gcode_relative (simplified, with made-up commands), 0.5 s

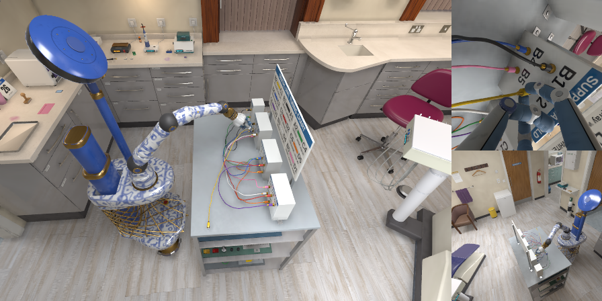R 738 213 1012, 72 -1 -69, 69 0 72, 17, tips 0 29 102, 11 -1 145, -11 0 145. Base. Camera 496 -793 1968, 6 65 -75, 100 -7 2

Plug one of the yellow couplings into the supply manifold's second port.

G91 G1 X16.8 Y-0.1 Z0.6 A0.0 B0.0 C0.0 S3.1
